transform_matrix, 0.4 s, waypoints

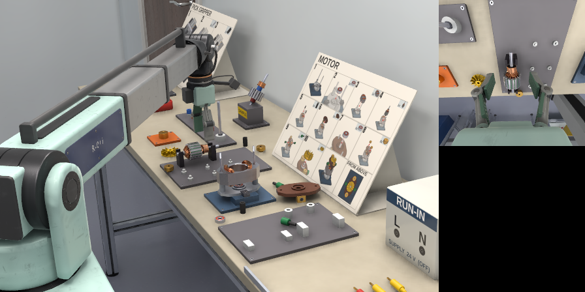R 603 700 81, 0 0 -100, -1 -100 0, 67. Base. Camera -27 -997 729, 34 87 -36, 92 -39 -6
matrix: 1.000 -0.012 -0.001 0.603 -0.012 -1.000 0.003 0.700 -0.001 -0.003 -1.000 0.081; gripper: 0.067
base: 0.000 0.000 0.000

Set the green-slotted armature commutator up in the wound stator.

matrix: 1.000 -0.003 -0.001 0.602 -0.003 -1.000 0.004 0.701 -0.001 -0.004 -1.000 0.037; gripper: 0.040
